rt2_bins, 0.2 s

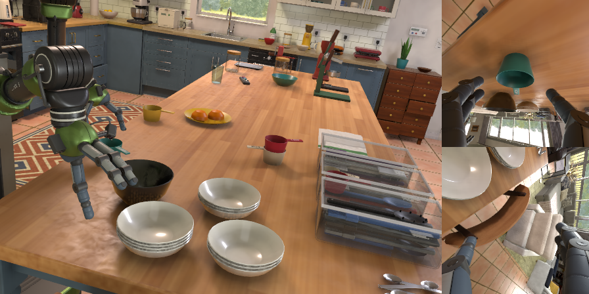R 818 -371 1110, 72 -14 -68, 66 -13 74, 126, tips 0 -75 146, 12 74 147, -12 74 147. L 414 97 1008, 59 -25 -77, 38 92 0, 103, tips 0 61 146, 12 -60 147, -12 -59 147. Camera 1229 -852 1471, -37 86 -37, 89 44 13

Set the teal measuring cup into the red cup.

0 128 128 128 128 128 128 0 128 128 128 128 128 128 128 128 128 132 126 121 128 128 128 56 128 125 128 128 131 128 128 131 128
